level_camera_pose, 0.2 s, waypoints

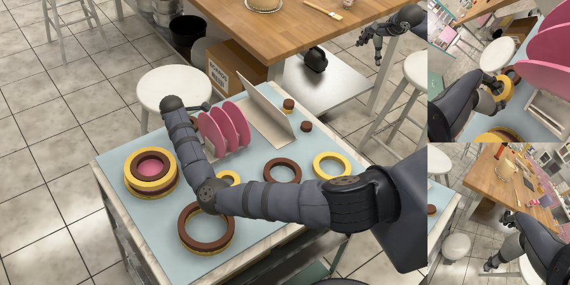R 531 866 1209, 0 100 0, -31 0 95, 96, tips 15 -12 123, 21 106 124, 4 106 125, -13 107 122, -28 104 102. L -117 1033 1009, 0 100 0, 12 0 -99, 14, tips 15 -32 124, 23 -61 126, 6 -60 126, -10 -41 60, -21 -40 54. Base. Camera 1128, 0 74 67, 100 0 0
R633717552500600500469500595096t500500500i500500500m500500500r500500500l500500500 L471758502500600500512500401014t500500500i500500500m500500500r500500500l500500500 B500500500

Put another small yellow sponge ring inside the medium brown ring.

L466754491500600500511500401000t500494498i500502499m500503499
